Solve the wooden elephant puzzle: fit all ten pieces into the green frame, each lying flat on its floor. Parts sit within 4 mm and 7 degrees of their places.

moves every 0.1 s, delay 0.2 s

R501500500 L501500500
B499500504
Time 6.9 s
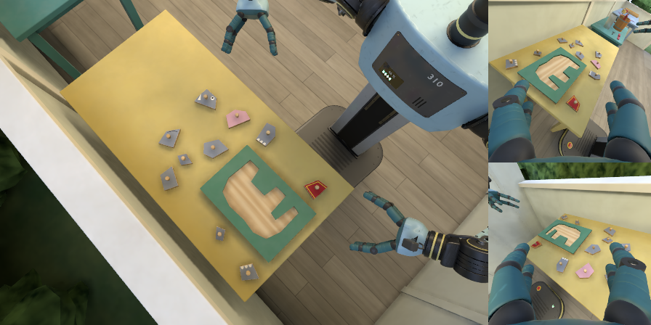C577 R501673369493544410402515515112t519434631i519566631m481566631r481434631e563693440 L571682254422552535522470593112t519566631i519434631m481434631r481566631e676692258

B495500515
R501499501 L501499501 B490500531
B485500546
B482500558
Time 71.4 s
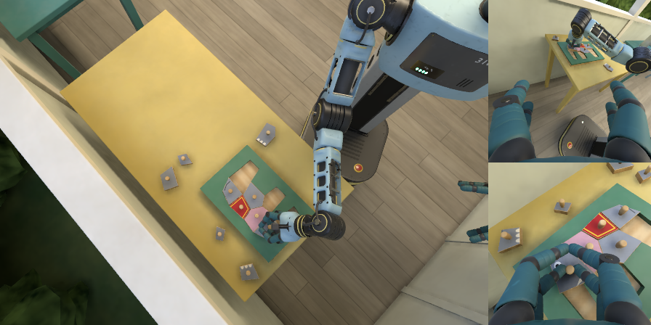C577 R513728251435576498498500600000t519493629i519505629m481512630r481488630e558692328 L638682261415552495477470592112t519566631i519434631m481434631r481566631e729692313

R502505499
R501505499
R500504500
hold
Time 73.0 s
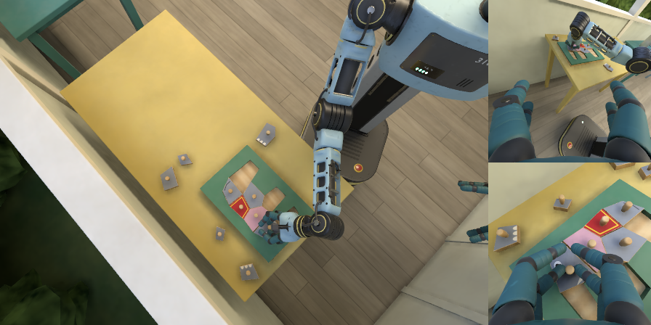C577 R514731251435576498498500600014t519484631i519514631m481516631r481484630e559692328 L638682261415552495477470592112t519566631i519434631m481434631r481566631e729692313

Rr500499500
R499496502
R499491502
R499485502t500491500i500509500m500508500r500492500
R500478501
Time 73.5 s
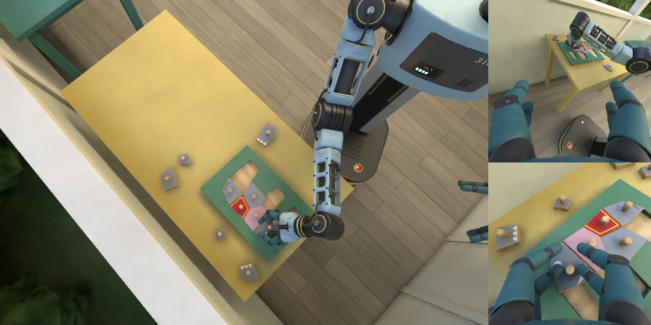C577 R514730251435576498497500600020t519482631i519518631m481519631r481481631e559692328 L638682261415552495477470592112t519566631i519434631m481434631r481566631e729692313

R499475505m500507500
R496476512e502506505
R492481524e505516514
R488485537e511525522
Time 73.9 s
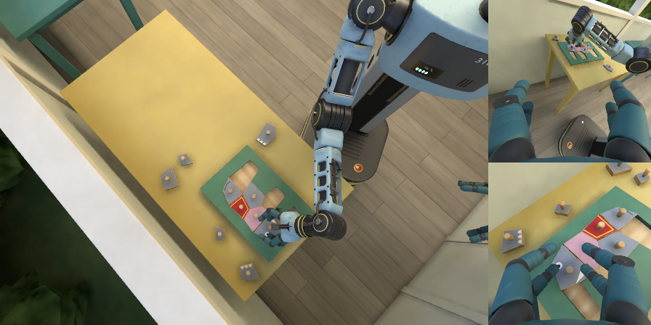C577 R514723252435576498497500600037t519473631i519527631m481526631r481474631e558692328 L638682261415552495477470592112t519566631i519434631m481434631r481566631e729692313

R483488549e514530529
R480491557e512531535
R479493561e512528536
R478495563e512525537
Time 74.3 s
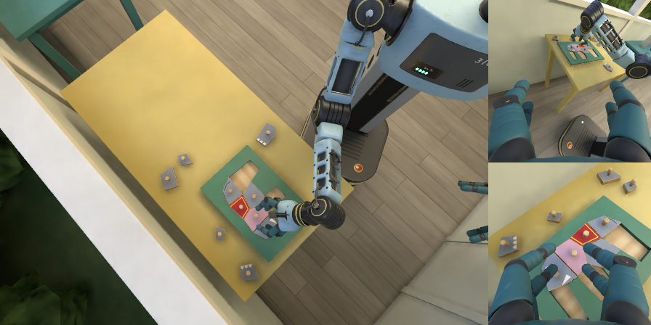C577 R510718265436577497497501600038t519473631i519527631m481527631r481473631e562701337 L638682261415552495477470592112t519566631i519434631m481434631r481566631e729692313

R478496563
R478497563
R480497560
R482498555
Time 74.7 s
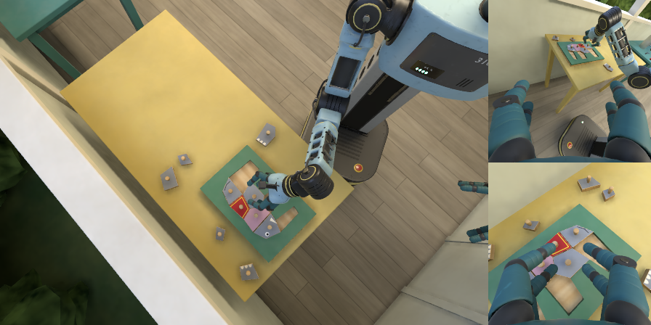C577 R504717281436576497497501600038t519473631i519527631m481527631r481473631e565709349 L638682261415552495477470592112t519566631i519434631m481434631r481566631e729692313

R485499546
R488499535
R492499523
hold
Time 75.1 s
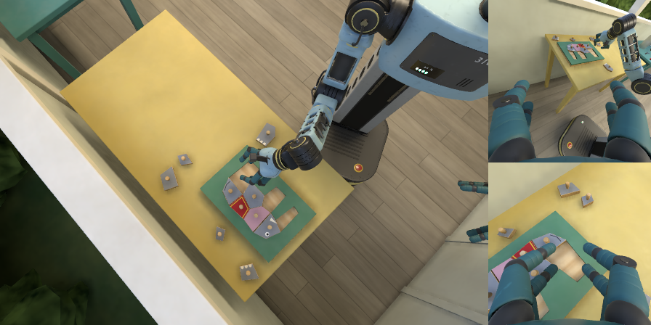C577 R498716299435576498497501600038t519473631i519527631m481527631r481473631e565713359 L638682261415552495477470592112t519566631i519434631m481434631r481566631e729692313

R498500506
hold
hold
hold
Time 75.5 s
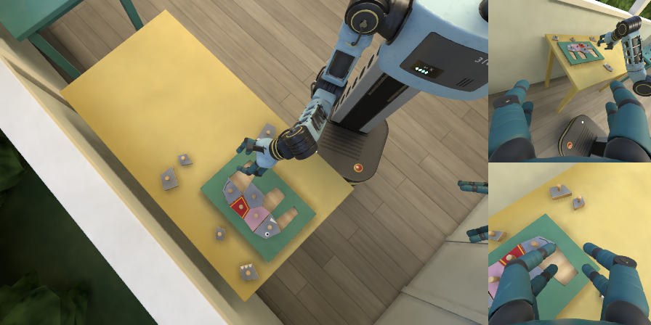C577 R497716302435576498497500600038t519473631i519527631m481527631r481473631e565713361 L638682261415552495477470592112t519566631i519434631m481434631r481566631e729692313

hold
B502494500
B504484500
B507473500
B510462500
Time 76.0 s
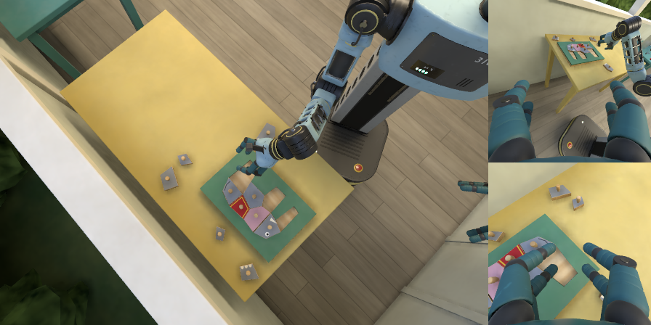C577 R495716302435576498497500600038t519473631i519527631m481527631r481473631e562713361 L636683261415552495477470592112t519566631i519434631m481434631r481566631e726692313

R497501502 B514453500
B516445500
B517439499
B517435499
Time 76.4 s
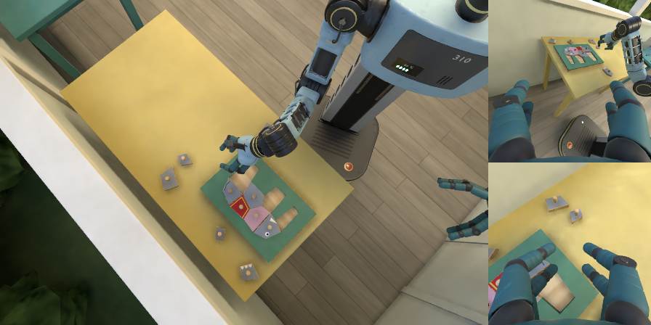C577 R475716305435576498498500600038t519473631i519527631m481527631r481473631e543713363 L616682263415552495477470593112t519566631i519434631m481434631r481566631e707692315

B518434500
B518434500
B518437500
B517441499
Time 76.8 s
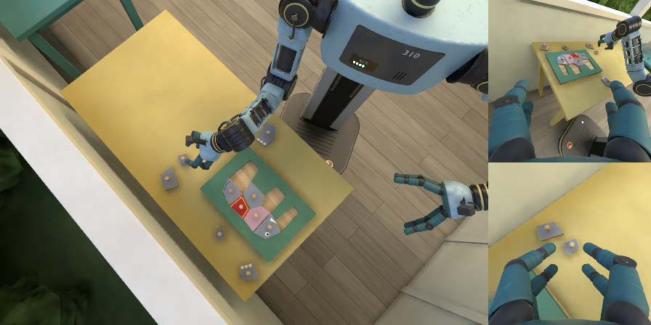C577 R450716308435576498498500600038t519473631i519527631m481527631r481473631e515713367 L591682267415552495477470593112t519566631i519434631m481434631r481566631e678692319

B515448499
B512456500
B509466500
R503498501500500501500 B506477500
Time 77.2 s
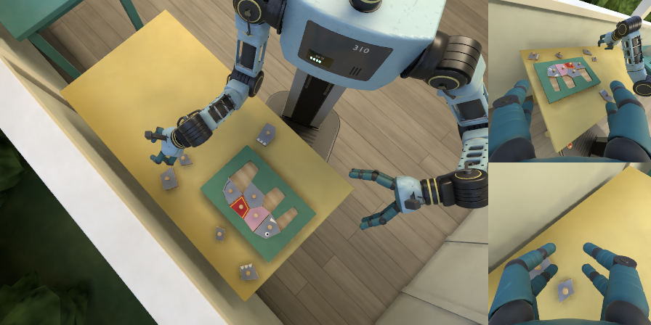C577 R423717312435576499498500600038t519473631i519527631m481527631r481473631e492713370 L563682270415553496477470593112t519566631i519434631m481434631r481566631e655692321

B503489500
hold
hold
hold
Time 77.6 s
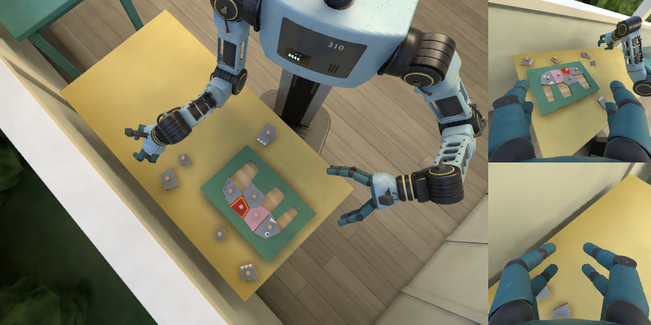C577 R417717313435576499498500600038t519473631i519527631m481527631r481473631e486713371 L557682271415553496477470593112t519566631i519434631m481434631r481566631e649692322

hold
hold
hold
hold
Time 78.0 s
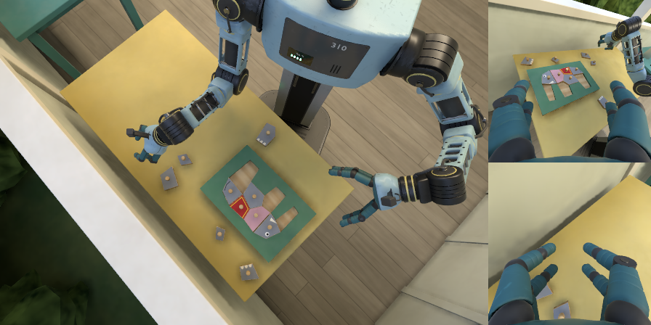C577 R418716312435576499498500600038t519473631i519527631m481527631r481473631e486713371 L558682270415552496477470593112t519566631i519434631m481434631r481566631e649692322

R506499491500501501500 L509500498500497500500t500498500i500503500m500503500r500497500
R513500479500503501500 L519500494500493500500t500488500i500512500m500512500r500488500
R521502464500505502500 L532499489500488500500t500488500i500512500m500512500r500488500
R528506455500506503500 L541500485500485500500t500489500i500511500m500511500r500489500
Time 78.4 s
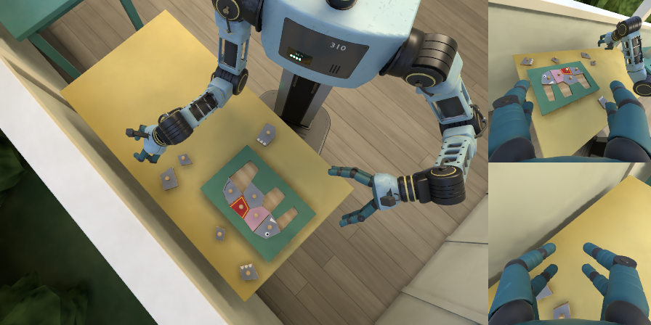C577 R419716310434575499499500600038t519473631i519527631m481527631r481473631e486713369 L560682270415552493474470592109t519562631i519438631m481438631r481562631e649692324

R529512453500506504500 L544500484500484500500t500489500i500511500m500511500r500489500
R526518458499506503500 L542500485500484500500t500489500i500511500m500511500r500489500
R519522470499504502500 L534500488500487499500t500489500i500511500m500511500r500489500
R511521483 L525500491500490499500t500489500i500511500m500511500r500489500
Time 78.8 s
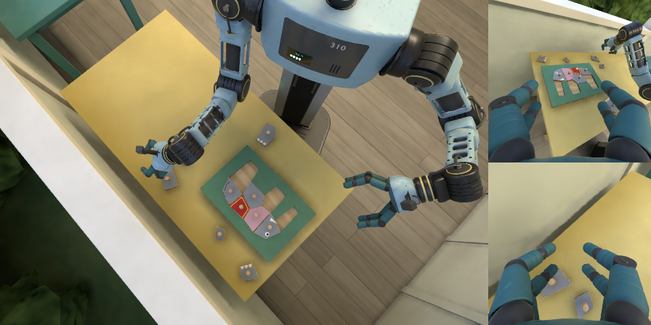C577 R426719298432573504505499600038t519473631i519527631m481527631r481473631e490709359 L571682265416552482462470587083t519549631i519450631m481450631r481550631e650694332

R505515493 L515500495500494499500t500489500i500511500m500511500r500489500
R502509498 Lt500489500i500511500m500511500r500489500
Lt500494500i500512500m500512500r500488500
Lt500495500i500505500m500505500r500495500
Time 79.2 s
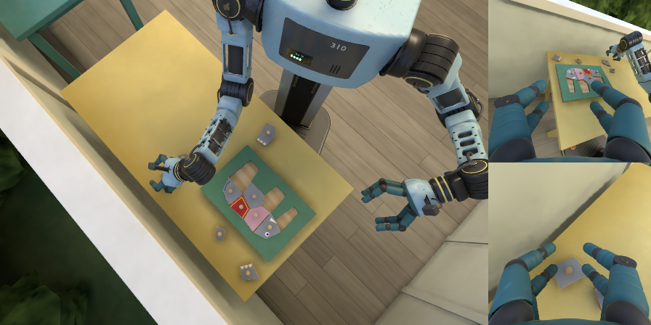C577 R430725291431572506508500600038t519473631i519527631m481527631r481473631e491708357 L580683261419552473453470583053t519533631i519464632m481464632r481536632e650695335

R499500501500500500500 Lt500496500i500505500m500505500r500495500
Lt500494498i500507498m500507498r500493498
Lt500499499i500502499m500502499r500498499
Lt500499500i500501500m500501500r500499500
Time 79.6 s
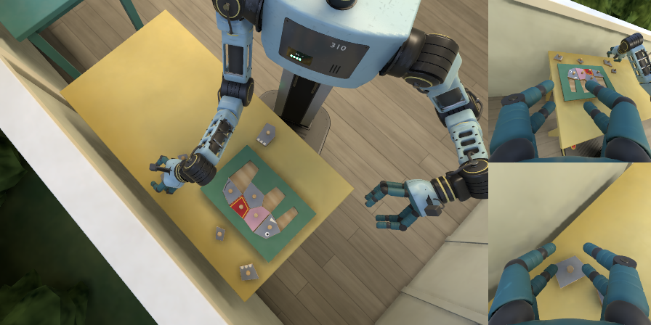C577 R430725291431573505508500600038t519473631i519527631m481527631r481473631e491708357 L580683261419552472452470583039t519527631i519472631m481472631r481528631e650695335

Lt500501501
L499498502
hold
hold
L499499502
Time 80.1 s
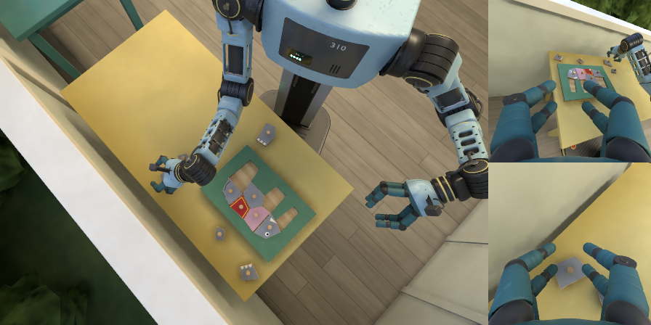C577 R430725291431572506508500600038t519473631i519527631m481527631r481473631e491708357 L580682261419552472452470583038t519527631i519473631m481473631r481527631e650695335

L499499502
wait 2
R500507501t500505500i500495500m500495500r500505500e497501503
R499514502
R499520502t500505500i500495500m500495500r500505500
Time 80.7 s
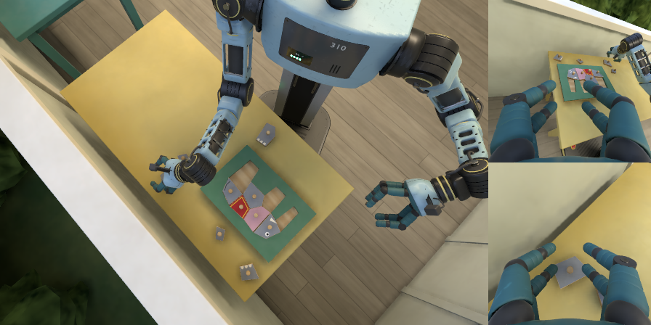C577 R430726291431572506508500600034t519475631i519525631m481525631r481475631e491708357 L580682262419552472452470583038t519527631i519473631m481473631r481527631e650695335

R499521502t500501500i500499500m500499500r500501500
R499518501t500506499i500492498m500492498r500508498
R500513501t500505500i500495500m500496500r500504500
R500508501t500507500i500493500m500493500r500507500
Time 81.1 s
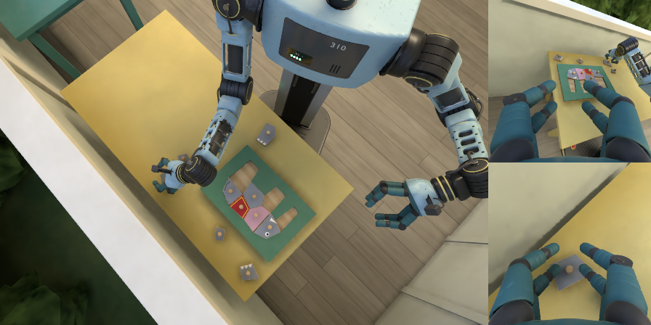C577 R430732291431572506508500600027t519479631i519521631m481521631r481479631e491709359 L580682262419552472452470583038t519527631i519473631m481473631r481527631e650695335

Rt500506499i500491498m500491498r500509498
R499502501t500504500i500497500m500497500r500503500
Rt500504501i500497501m500497501r500503501
R499500501i500498501m500503501r500497501
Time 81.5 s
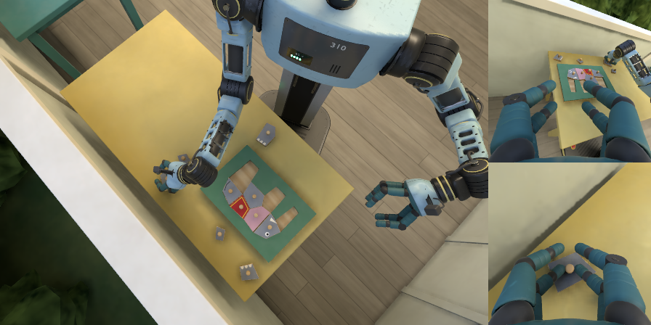C577 R430734291431572506508500600010t519487630i519513630m481514630r481486630e491709359 L580682262419552472452470583038t519527631i519473631m481473631r481527631e650695335

Rt500501500i500499500m500501500r500499500
Rt500506497i500491496m500490496r500510496
R500498501t500514493i500481490m500478490r500522490
R501491501500499500500t500514493i500480490m500477489r500523489
R502482501500496500500t500510495i500486493m500479490r500521490
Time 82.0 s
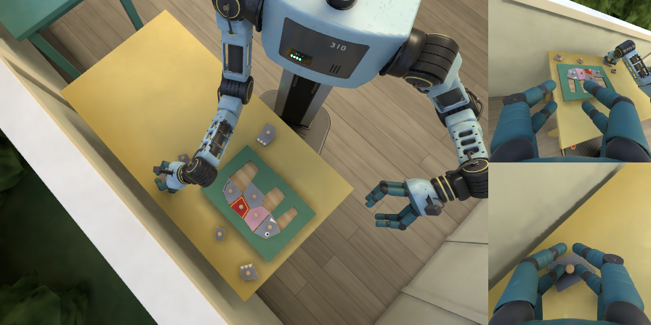C577 R430734291431572506508500600000t519492630i519508629m481513630r481487630e491709359 L580682262419552472452470583038t519527631i519473631m481473631r481527631e650695335

R505473501500491500500t500508496i500487494m500480491r500520491
R509469501500485500500i500488495m500481492r500519492
R512471501500480500500t500507497i500489495m500482492r500518492
R514475501500477500500i500490495m500483492r500517492e498508519
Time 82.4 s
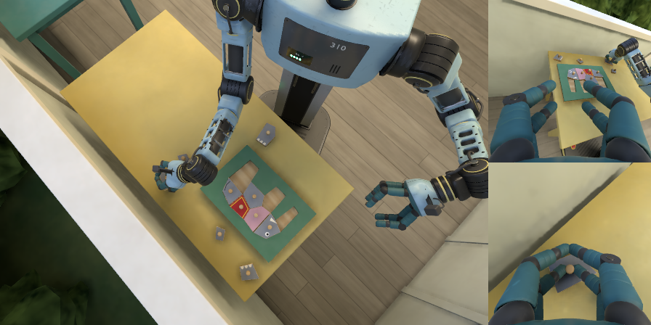C577 R431729291431573502502500600000t519494629i519505628m481512630r481488630e492710361 L580682262419552473452470583038t519527631i519473631m481473631r481527631e650695335

R515480500500475500500t500506498i500491496m500484493r500516493
R515484500500476500500t500505498i500492496m500485494r500515494
R510489500500482500500i500493497m500486494r500514494
Rt500504498i500494497m500487495r500513495
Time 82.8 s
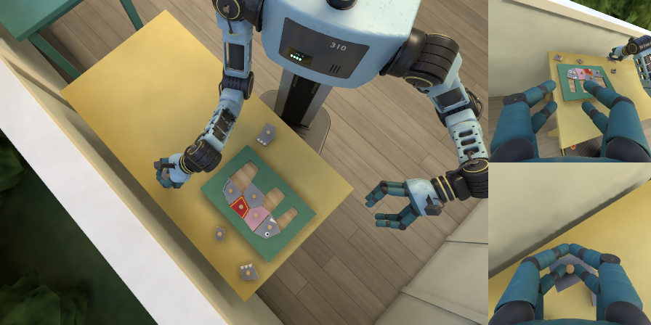C577 R436720290434573482474500597000t519494629i519505628m481512630r481488631e491712367 L580682262419552473452470583038t519527631i519473631m481473631r481527631e650695335

Ri500495497m500488495r500512495
Rt500503499i500496498m500489496r500511496
hold
hold
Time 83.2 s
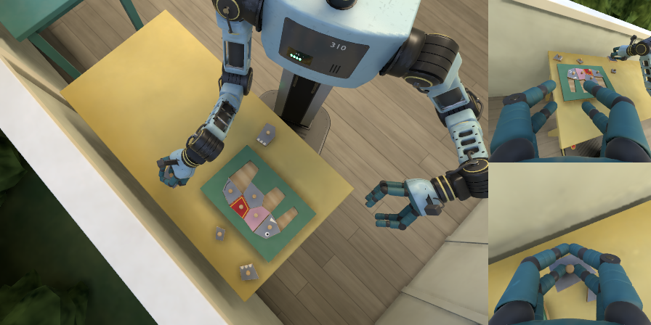C577 R438719290435573477466500594000t519494629i519506628m481513631r481488631e491713369 L580682262419552472452470583038t519527631i519473631m481473631r481527631e650695335

R503497501500495500500t500503499m500490496r500510496
R506495501500489500500t500502499i500497499
R510494501499483500500m500491496r500509496
R513494501499479500500
R515494500499476500500t500502499i500497499m500491497
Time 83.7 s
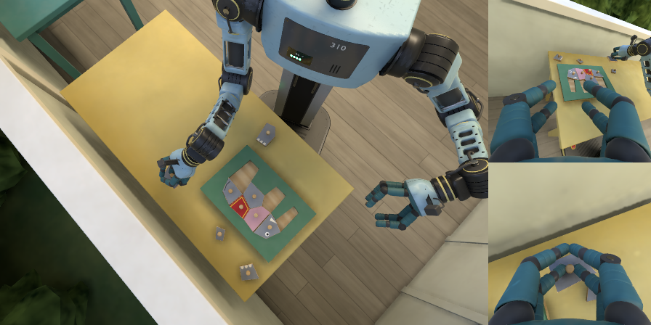C577 R439718290437573473460500592000t519493630i519506629m481513631r481488631e491714371 L580682262419552473452470583038t519527631i519473631m481473631r481527631e650695335

R515494500500475500500e490504520
R515495500500474500500m500490496e488503520
R515495500500474500500m500490496e487502519
R516496501500474499500e488501518
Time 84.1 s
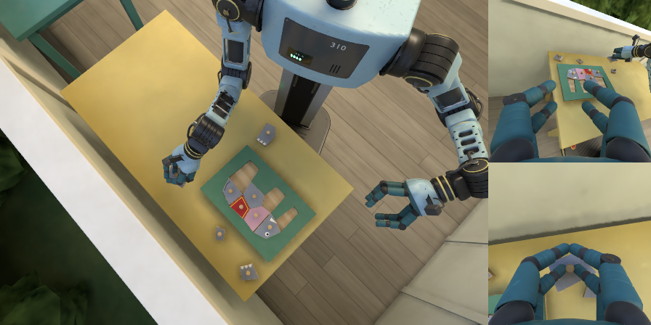C577 R444716289446572457438500578000t519493629i519506629m481513631r481488631e489715378 L580682262419552473452470583038t519527631i519473631m481473631r481527631e650695335

R516496501500474499500
R516497501500474499500
R516497500500474500500
R515498500500475500500
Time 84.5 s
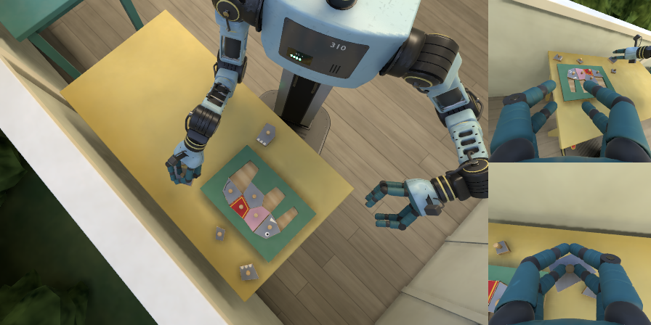C577 R449715289460573444418500558000t519493629i519506629m481513631r481488631e485715383 L579682262419552473452470583038t519527631i519473631m481473631r481527631e650695335

R516498500500475500500
R516498501499474499500
R516497501499474499500
R516498501499474499500
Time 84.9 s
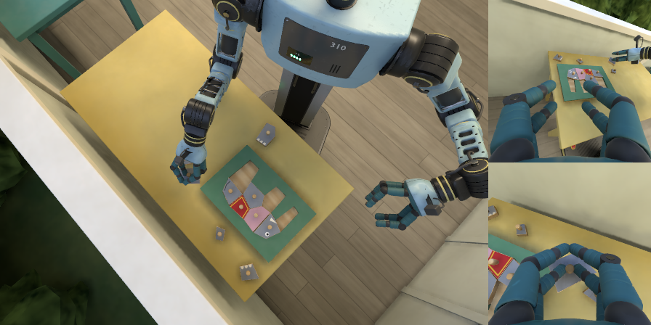C577 R455714288477573435406499533000t519493629i519506629m481513631r481488631e481715387 L579682262419552473452470583038t519527631i519473631m481473631r481527631e650695335

R516498501500474500500
R516499501500474500500e479495504
R515499501500474500500
R515499501500475499500
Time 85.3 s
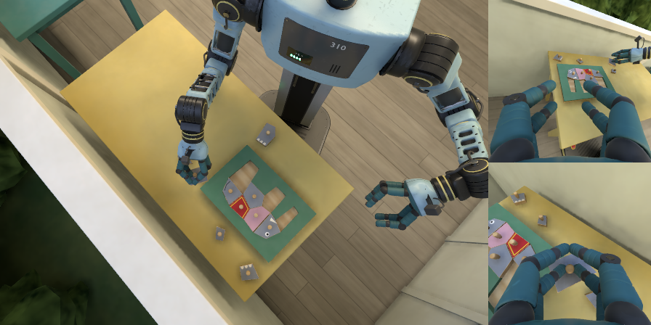C577 R461714288498573431400500502000t519493629i519506629m481513631r481488631e476714389 L579682262419552472452470583038t519527631i519473631m481473631r481527631e650695335

R515499501500474499500
R516499501500474499500
R516499501500474500500
R516499501500474500500
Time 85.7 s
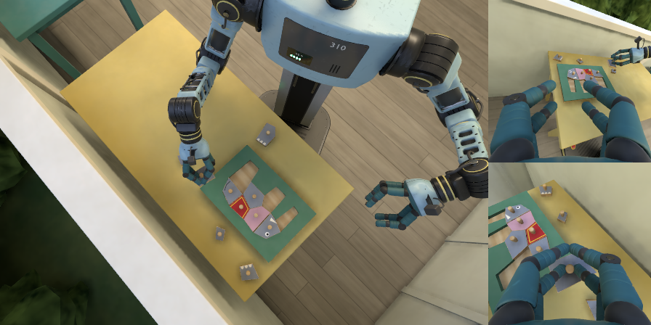C577 R467714288518573434403500474000t519493629i519506629m481513631r481488631e470712389 L579682262419552472452470583038t519527631i519473631m481473631r481527631e650695335

R516499501500474500500
R516499501500474499500
R516500501500475499500
R516500502500475499500
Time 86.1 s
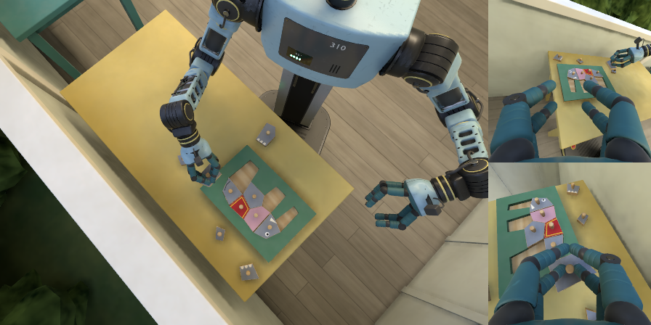C577 R472714288533573440413500451000t519493629i519506629m481513631r481488631e465710386 L579682262419552472452470583038t519527631i519473631m481473631r481527631e650695335

R516500502500475500500
R516500502500474500500
R515500501500474500500
R515501501500474500500
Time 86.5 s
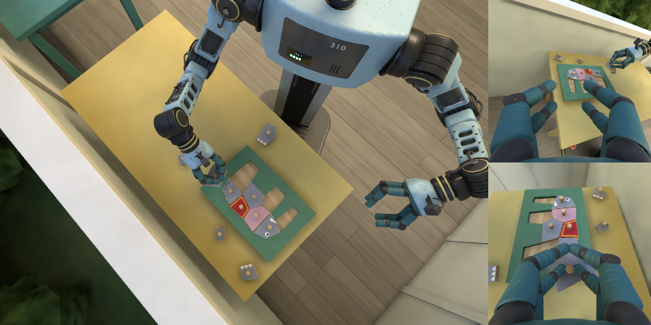C577 R478714288550573454432500427000t519493629i519506629m481513631r481488631e461708381 L579682262419552472452470583038t519527631i519473631m481473631r481527631e650695335

R516501501500474500500
R516501502500475500500
R516502502500474499500e492489478
R516502502500475499500e489486479
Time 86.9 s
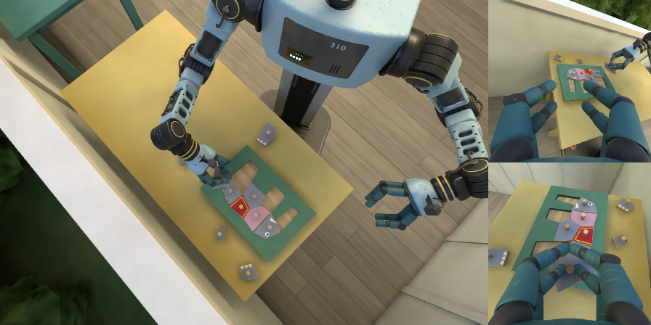C577 R482714289560573468453500412000t519493629i519506629m481513631r481488631e459706375 L579682262419552472452470583038t519527631i519473631m481473631r481527631e650695335

R515503501500474500500e485483479
R515504501500475500500e486482478
R515506502500475500500e487481477
R515507502500475500500e490482477
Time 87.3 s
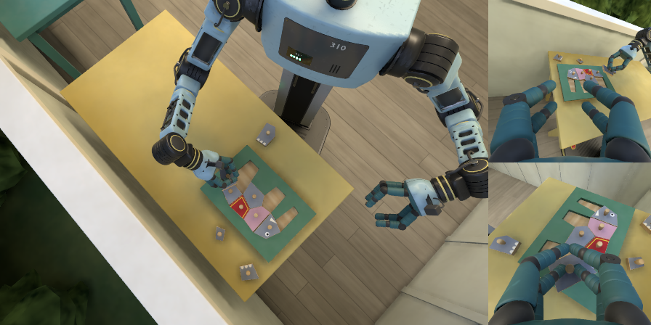C577 R488715289567573486479500402000t519493629i519506629m481513631r481488631e455701368 L579682262419552472452470583038t519527631i519473631m481473631r481527631e650695335

R515509502499475500500e492482476
R513511502499476500500e495483476
R512514502500478500500e501487478
R509518501500483500500
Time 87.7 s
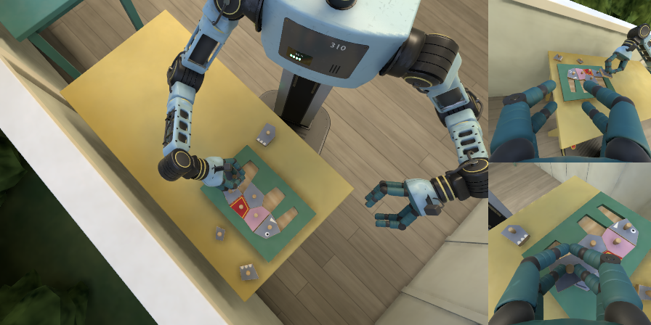C577 R493718290568573505507500400000t519493629i519506629m481513631r481488631e452695361 L579682262419552472452470583038t519527631i519473631m481473631r481527631e650695335

R507519501500488500500
R504517501500493500500
R502511501
R501506501
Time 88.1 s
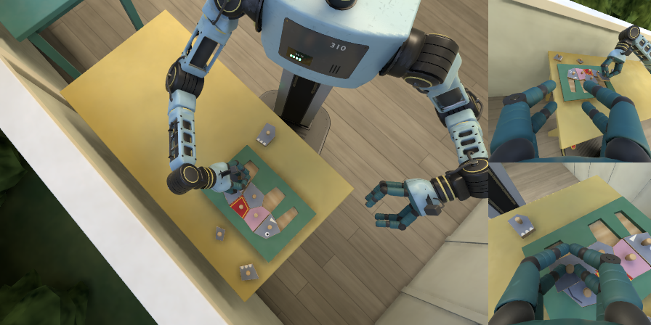C577 R496724290566572519526501403000t519493629i519506629m481513631r481488631e454694356 L579682262419552472452470583038t519527631i519473631m481473631r481527631e650695335

hold
hold
hold
hold
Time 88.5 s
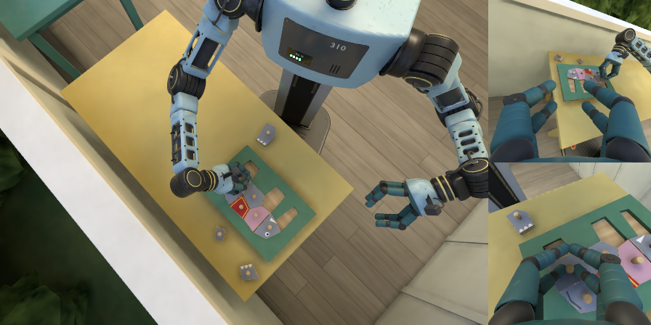C577 R496726290566572519527501404000t519493629i519506629m481513631r481488631e454694356 L579682262419552472452470583038t519527631i519473631m481473631r481527631e650695335

R499501503499501500500
R499503505499502500500
R499505505
R500505503
R500503501
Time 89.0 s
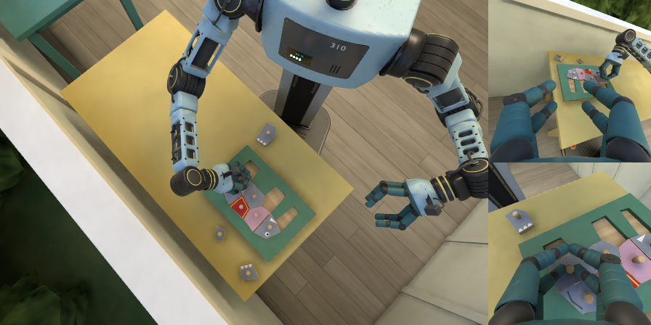C577 R496727291566573518526500403000t519493629i519506629m481513631r481488631e454695357 L579682262419552472452470583038t519527631i519473631m481473631r481527631e650695335

R500501499
R500500498
R499500498
R499502499
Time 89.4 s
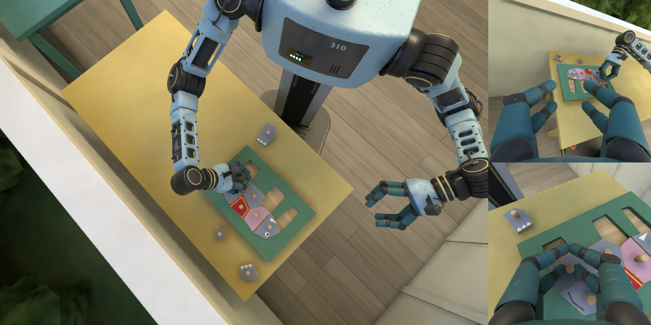C577 R496728290566573518526500403000t519493629i519506629m481513631r481488631e454695357 L579682262419552472452470583038t519527631i519473631m481473631r481527631e650695335

R499504501
R500505502
R500505502
R500505502
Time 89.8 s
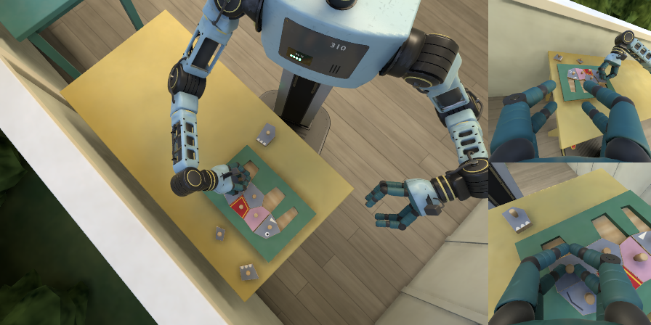C577 R496729290566573518526500403000t519493629i519506629m481513631r481488631e454695357 L579682262419552472452470583038t519527631i519473631m481473631r481527631e650695335

R500504502
hold
R500501501
hold
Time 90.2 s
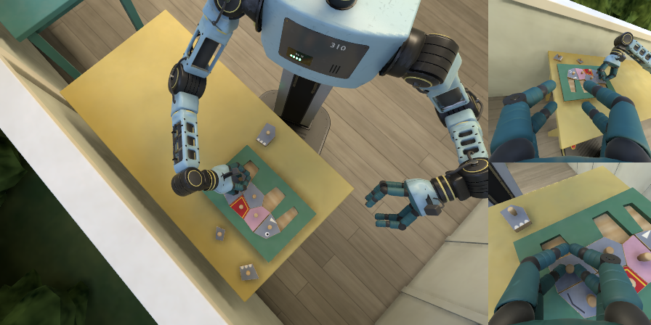C577 R496730290566573518526500403000t519493629i519506629m481513631r481488631e455695357 L579682262419552472452470583038t519527631i519473631m481473631r481527631e650695335

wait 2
Rt500499500i500500499m500494498r500506498
Rt500493501i500507501m500501499r500499499
Rt500489501i500511502m500505500r500495500
Rt500490501i500511502m500506500r500494500
Rr500495501
R500498501
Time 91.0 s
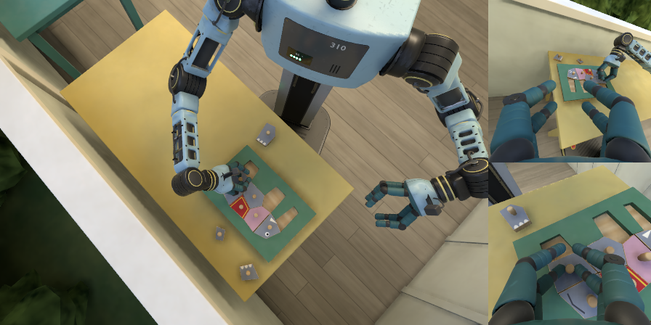C577 R496731290566573518526500403015t519484631i519515630m481516631r481484631e455695357 L579682262419552472452470583038t519527631i519473631m481473631r481527631e650695335

R500494501m500501500r500499500
R500488501t500493500i500507500m500506500r500493500
R500481501t500491500i500509500m500508500r500492500
R499476502t500493500e491491498
